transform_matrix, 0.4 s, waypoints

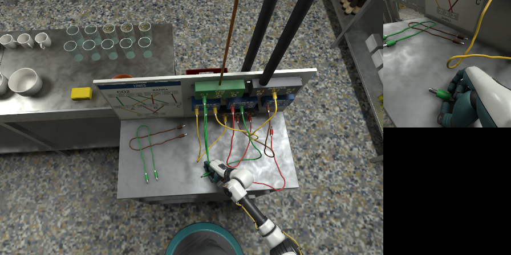R 428 -281 836, 7 47 -88, 99 -14 0, 12, tips 17 28 106, 17 67 107, 6 44 75, -10 40 66, -21 39 60. Base. Camera 301 -110 2003, 30 -20 -93, -56 -83 -1
matrix: 0.126 0.990 0.069 0.428 0.873 -0.144 0.466 -0.281 0.471 0.002 -0.882 0.836; gripper: 0.012; thumb: 0.017 0.028 0.106; index: 0.017 0.067 0.107; middle: 0.006 0.044 0.075; ring: -0.010 0.040 0.066; little: -0.021 0.039 0.060
base: 0.000 0.000 0.000

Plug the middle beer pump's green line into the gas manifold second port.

matrix: 0.127 0.990 0.067 0.427 0.873 -0.144 0.466 -0.280 0.471 -0.001 -0.882 0.833; gripper: 0.006; thumb: 0.017 0.032 0.107; index: 0.017 0.061 0.108
